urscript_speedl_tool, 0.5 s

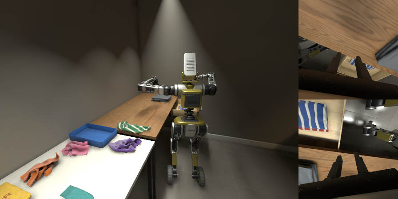R 407 449 1574, -25 97 -2, 8 0 -100, 33. L 122 420 1618, 31 95 -3, 9 0 100, 40. Base. Camera 1430, -1 29 96, 100 3 0

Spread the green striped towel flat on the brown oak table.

speedl(in_tool([-0.002, 0.001, 0.001, 0.00, 0.00, 0.00]), a=5) # right
rq_move(178) # right
speedl(in_tool([0.001, -0.001, -0.001, 0.00, 0.00, 0.00]), a=5) # left
rq_move(163) # left
set_base([-0.028, -0.003, 0.495])
